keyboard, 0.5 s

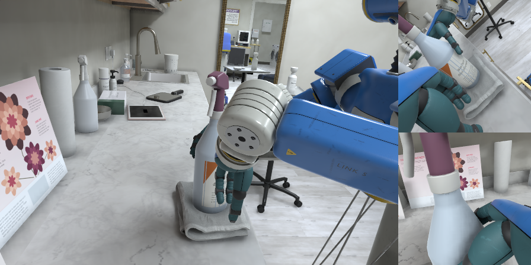R 56 288 640, -31 67 -67, -91 0 41, 90, tips 15 -9 124, 21 97 126, 3 96 125. L 77 295 449, 1 100 0, 12 0 -99, 38, tips 15 -20 124, 21 -74 125, 4 -74 125. Base. Camera 1349, 3 34 94, 100 -8 0

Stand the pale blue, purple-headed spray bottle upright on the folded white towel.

R> z6 thumb 0 -10 -5 index 0 16 -7 middle 1 16 -5 L> x1
